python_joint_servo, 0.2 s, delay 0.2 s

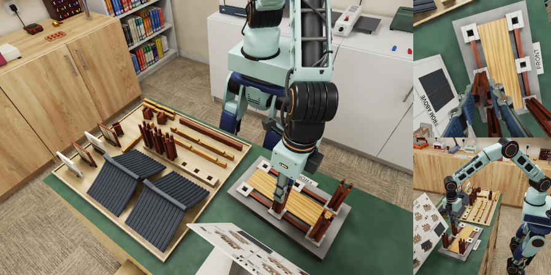R joints -37 44 -5 82 4 55 127, 510 316 137, -1 -1 -100, -99 11 0, 25. Torso joints 432. Base. Camera 877 382 691, -54 -43 -72, -58 81 -6
arm.servo_j([-0.645, 0.763, -0.095, 1.434, 0.077, 0.956, 2.209])
arm.gripper.move(0.025)
torso.move(0.432)
base.move(0.000, 0.000, 0.000)

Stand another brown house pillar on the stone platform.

arm.servo_j([-0.646, 0.777, -0.095, 1.438, 0.079, 0.937, 2.208])
arm.gripper.move(0.014)
